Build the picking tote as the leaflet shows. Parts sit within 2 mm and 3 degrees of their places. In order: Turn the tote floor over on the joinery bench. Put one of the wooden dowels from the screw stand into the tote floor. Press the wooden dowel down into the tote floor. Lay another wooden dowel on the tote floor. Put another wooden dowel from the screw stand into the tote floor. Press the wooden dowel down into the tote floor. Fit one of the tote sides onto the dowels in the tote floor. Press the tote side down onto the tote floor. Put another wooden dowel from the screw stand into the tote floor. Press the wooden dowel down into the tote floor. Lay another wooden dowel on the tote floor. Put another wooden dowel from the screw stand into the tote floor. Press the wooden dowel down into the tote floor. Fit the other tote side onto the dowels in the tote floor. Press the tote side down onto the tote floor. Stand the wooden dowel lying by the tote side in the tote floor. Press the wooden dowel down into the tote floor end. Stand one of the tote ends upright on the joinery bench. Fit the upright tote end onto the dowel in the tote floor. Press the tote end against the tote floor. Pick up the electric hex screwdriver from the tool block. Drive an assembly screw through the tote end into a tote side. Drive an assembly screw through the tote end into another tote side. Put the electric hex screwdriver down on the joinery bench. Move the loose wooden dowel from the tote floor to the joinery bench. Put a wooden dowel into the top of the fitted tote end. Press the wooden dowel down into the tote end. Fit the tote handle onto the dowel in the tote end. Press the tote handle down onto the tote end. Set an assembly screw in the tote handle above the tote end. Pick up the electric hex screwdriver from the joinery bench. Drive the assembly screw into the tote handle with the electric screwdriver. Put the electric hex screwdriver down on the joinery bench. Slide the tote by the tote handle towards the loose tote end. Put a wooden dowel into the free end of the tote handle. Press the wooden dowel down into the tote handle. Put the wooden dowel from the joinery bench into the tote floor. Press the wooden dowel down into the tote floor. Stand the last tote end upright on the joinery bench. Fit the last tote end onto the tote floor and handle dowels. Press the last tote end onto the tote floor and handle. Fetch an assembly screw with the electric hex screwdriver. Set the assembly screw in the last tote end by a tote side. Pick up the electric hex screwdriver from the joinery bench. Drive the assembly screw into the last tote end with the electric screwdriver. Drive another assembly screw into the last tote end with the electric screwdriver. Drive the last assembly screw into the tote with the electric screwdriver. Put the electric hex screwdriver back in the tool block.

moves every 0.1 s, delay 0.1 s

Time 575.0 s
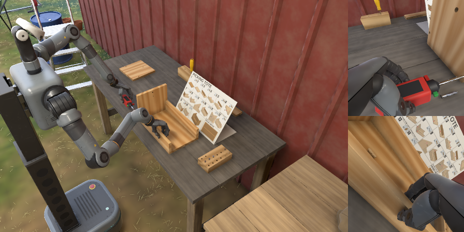C541 R478801549514597480580501560011t517532623i525560625m506560624r486559621e410754464 L415802637516588454420484442035t512481623i526430624m506429625r485427621e347678637

Lt511447475r497507499
R501500498 Lr497507498
Rt507538481i498476488m500487493r500494498 L501498499r497507499
Rt502514496i500491497m500495498r500498499 L501498499500500501500r497506499
Rt500499500i500501500m500501500r500501500 Lt510447475r497505499
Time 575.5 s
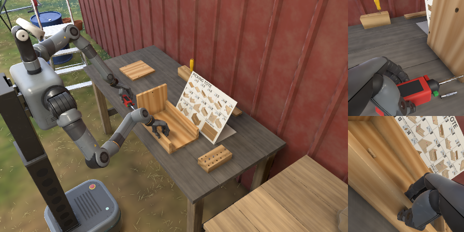C541 R478800549514597480580501560012t517532624i525560625m506560624r486559621e410754464 L416801636515587453420483442035t514481623i526430624m506429625r485427621e347678637

Rt500499500i500501500m500501500r500501500 L499499500t511447475r497506499
R500500499t500499500i500502500m500502500r500502500 Lr497506499
Rt500499500i500502500m500502500r500502500 Lr497505499
Rt500495500i500505500m500505500r499506500 Lt510446474r497505499
Rt500490500i501510500m500511500r499510500 Lr497505499
